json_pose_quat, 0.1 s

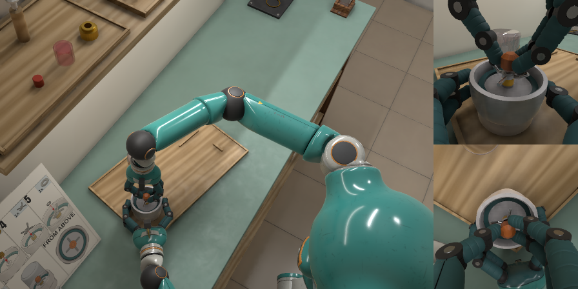R 596 -173 92, -2 2 -100, -100 -5 2, 9, tips 0 -14 145, 12 11 146, -12 14 146. L 594 -163 52, 24 -96 -16, -97 -24 1, 84, tips 0 54 145, 12 -48 147, -12 -48 147. Base. Camera 460 494 1321, -3 -57 -82, -99 -7 9
{"right": {"position": [0.596, -0.173, 0.092], "rotation": [0.003, -0.723, 0.691, 0.014], "gripper": 0.009, "thumb": [0.000, -0.014, 0.145], "index": [0.012, 0.011, 0.146], "middle": [-0.012, 0.014, 0.146]}, "left": {"position": [0.594, -0.163, 0.052], "rotation": [0.400, 0.603, -0.467, 0.509], "gripper": 0.084, "thumb": [0.000, 0.054, 0.145], "index": [0.012, -0.048, 0.147], "middle": [-0.012, -0.048, 0.147]}, "base": [0.000, 0.000, 0.000]}

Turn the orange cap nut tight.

{"right": {"position": [0.596, -0.174, 0.093], "rotation": [0.001, -0.531, 0.847, 0.015], "gripper": 0.000, "thumb": [0.000, 0.004, 0.136], "index": [0.012, -0.002, 0.141], "middle": [-0.012, -0.001, 0.140]}, "left": {"rotation": [0.399, 0.603, -0.467, 0.509], "gripper": 0.070, "thumb": [0.000, 0.025, 0.143], "index": [0.012, -0.027, 0.145], "middle": [-0.012, -0.025, 0.144]}}
